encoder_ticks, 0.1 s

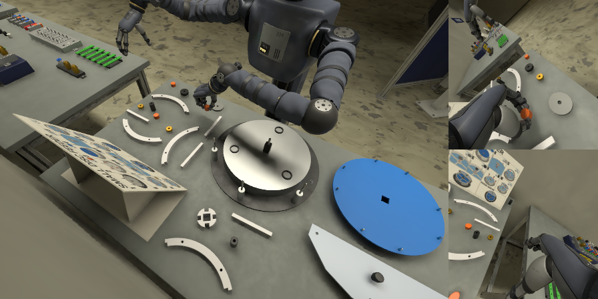R joints 26 74 2 112 72 -88 20, 480 -440 202, 0 0 -100, 100 -1 0, 96, tips 15 -12 123, 21 106 124, 4 106 125, -13 107 122, -28 104 102. L joints 83 24 -91 113 74 -53 14, 414 -74 65, 0 0 -100, -22 98 0, 16, tips 15 -32 124, 24 -63 126, 6 -63 124, -10 -42 57, -22 -41 52. Torso joints 603. Base. Camera 835 441 641, -43 -42 -80, -71 71 1
2349,2895,2072,3318,2871,1048,2281,96,15,-12,123,21,106,124,4,106,125,-13,107,122,-28,104,102,2994,2321,1017,3328,2895,1444,2209,16,15,-32,124,24,-63,126,6,-63,124,-10,-42,57,-22,-41,52,603,0,0,2048

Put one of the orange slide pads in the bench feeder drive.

2352,2896,2070,3318,2871,1047,2282,96,15,-12,123,21,106,124,4,106,125,-13,107,122,-28,104,102,3054,2355,1058,3333,3032,1414,2105,1,17,-49,118,22,-52,122,6,-55,121,-10,-42,57,-22,-42,51,603,0,0,2048
